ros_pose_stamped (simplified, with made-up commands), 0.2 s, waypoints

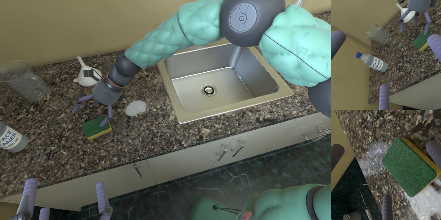R 765 -88 1001, 41 64 -65, 55 -74 -38, 102. L 528 104 1224, 76 -63 -17, -64 -68 -35, 102. Camera 355 55 1524, 29 -46 -84, -87 -50 -3
right_pose: {position: {x: 0.7646, y: -0.0877, z: 1.0013}, orientation: {x: -0.882, y: -0.214, z: -0.304, w: 0.290}}
right_gripper: {position: 0.1019}
left_pose: {position: {x: 0.5281, y: 0.1042, z: 1.2242}, orientation: {x: 0.660, y: -0.386, z: 0.637, w: 0.103}}
left_gripper: {position: 0.1020}

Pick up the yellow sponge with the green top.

right_pose: {position: {x: 0.7636, y: -0.0676, z: 0.9667}, orientation: {x: -0.882, y: -0.211, z: -0.308, w: 0.287}}
right_gripper: {position: 0.1020}
left_pose: {position: {x: 0.5283, y: 0.1041, z: 1.2242}, orientation: {x: 0.660, y: -0.386, z: 0.637, w: 0.103}}
